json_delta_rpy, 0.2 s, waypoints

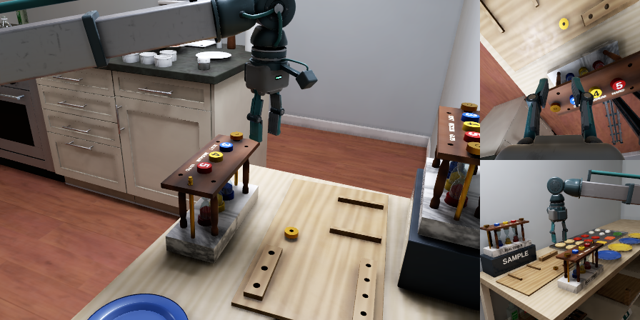R 680 466 204, 0 0 -100, -36 -93 0, 40. Base. Camera 936 -220 488, -37 82 -43, 91 42 1

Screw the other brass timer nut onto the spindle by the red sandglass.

{"arm": {"position": {"x": 29.0, "y": -17.5, "z": -27.0}, "rotation": {"roll": 0.0, "pitch": 0.0, "yaw": 33.0}}}
